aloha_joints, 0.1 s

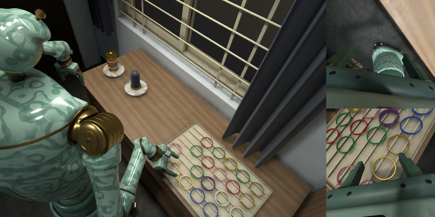R joints -25 16 -1 125 -2 -103 -64, 261 -429 62, 22 -70 -68, -95 -30 0, 81. L joints 80 60 -91 115 102 -94 95, 423 279 165, 1 0 -100, 17 -98 0, 110. Torso joints 320. Base. Camera -132 -501 980, 58 23 -78, 42 -90 5
[1.395, 1.045, -1.592, 1.999, 1.788, -1.640, 1.650, 1.00, -0.438, 0.273, -0.013, 2.188, -0.033, -1.799, -1.121, 0.74, 0.320, 0.000, 0.000, 0.000]

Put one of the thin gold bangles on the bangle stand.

[1.395, 1.045, -1.592, 1.999, 1.788, -1.640, 1.649, 1.00, -0.434, 0.281, -0.036, 2.126, -0.065, -1.751, -1.091, 0.74, 0.320, 0.000, 0.000, 0.000]
